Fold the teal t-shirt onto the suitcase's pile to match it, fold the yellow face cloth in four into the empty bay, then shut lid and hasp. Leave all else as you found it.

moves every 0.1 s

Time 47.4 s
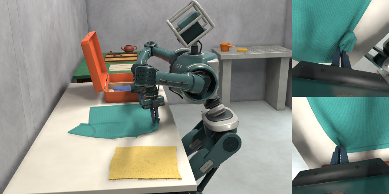C518 R488670741510600501401510487004e504598811 L508667662513599492594490531006e498589594

R495491500502499491500 L489484498505505492500
R494492500502500491500 L487486498505506492500
R493493499501500491500 L486487498505506492500
R492494499501500491500 L485488498505505493500
R492494498501500492500 L483490498505505493500
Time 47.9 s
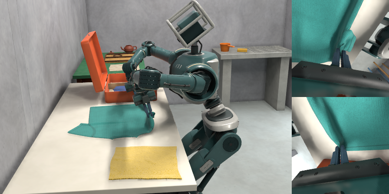C518 R485665740527596504405527487004e499597806 L500659661527596499594474520006e502591588

R491495498502500492500 L482493497504505493500
R491496499502500492500 L482494497504505493500
R491497499501500492500 L481495497504505493500
R491497499501500492500 L481497497505505493500e495504505
R490498499501500491500 L480499497505505493500
